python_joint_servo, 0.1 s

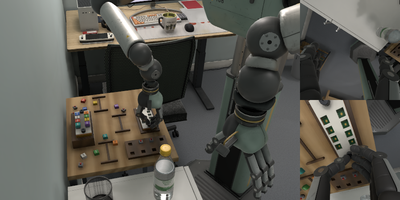R joints 65 35 -104 114 -71 -30 31, 355 -139 860, 1 0 -100, -72 70 -1, 2, tips 0 -8 142, 23 9 145, 0 11 145, -23 10 145. L joints -51 133 38 114 -61 15 -120, 484 309 1094, 0 0 -100, 0 -100 0, 126, tips 0 76 145, 23 -74 147, 0 -74 147, -23 -74 147. Torso joints 872. Camera 935 525 1629, -53 -60 -60, -76 65 1
right.servo_j([1.142, 0.615, -1.816, 1.991, -1.245, -0.531, 0.534])
right.gripper.move(0.002)
right.move_thumb(0.000, -0.008, 0.142)
right.move_index(0.023, 0.009, 0.145)
right.move_middle(0.000, 0.011, 0.145)
right.move_ring(-0.023, 0.010, 0.145)
left.servo_j([-0.884, 2.326, 0.669, 1.994, -1.060, 0.268, -2.103])
left.gripper.move(0.126)
left.move_thumb(0.000, 0.076, 0.145)
left.move_index(0.023, -0.074, 0.147)
left.move_middle(0.000, -0.074, 0.147)
left.move_ring(-0.023, -0.074, 0.147)
torso.move(0.872)

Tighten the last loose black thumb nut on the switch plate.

right.servo_j([1.130, 0.612, -1.809, 1.982, -1.253, -0.530, 1.022])
right.gripper.move(0.000)
right.move_thumb(0.000, -0.008, 0.143)
right.move_index(0.023, 0.010, 0.146)
right.move_middle(0.000, 0.009, 0.145)
right.move_ring(-0.023, 0.009, 0.145)
left.servo_j([-0.882, 2.327, 0.669, 1.993, -1.061, 0.269, -2.103])
